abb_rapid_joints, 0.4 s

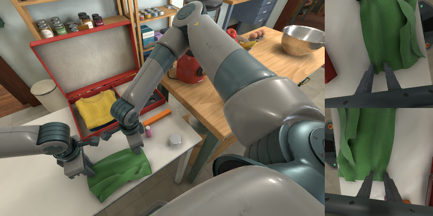R joints 97 24 -126 129 73 -61 25, 419 -105 14, 0 0 -100, 99 -13 0, 30. L joints 92 25 -119 125 74 -66 5, 441 93 14, 0 0 -100, -99 13 0, 30. Torso joints 703. Base. Camera 119 -43 624, 54 -36 -76, -55 -83 0
T_ROB_R: MoveAbsJ [96.9,23.9,-125.9,128.7,72.9,-60.6,25.0], vmax, fine, tool0;
T_ROB_R: g_MoveTo 30.4;
T_ROB_L: MoveAbsJ [92.2,25.4,-118.8,124.8,74.5,-66.3,4.7], vmax, fine, tool0;
T_ROB_L: g_MoveTo 29.9;
Set_torso [702.7];
Set_base [0.0,0.0,0.0];

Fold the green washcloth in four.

T_ROB_R: MoveAbsJ [96.7,23.9,-126.0,128.4,72.8,-60.5,24.8], vmax, fine, tool0;
T_ROB_R: g_MoveTo 25.4;
T_ROB_L: MoveAbsJ [91.9,25.4,-119.0,124.8,74.2,-66.2,4.9], vmax, fine, tool0;
T_ROB_L: g_MoveTo 24.9;
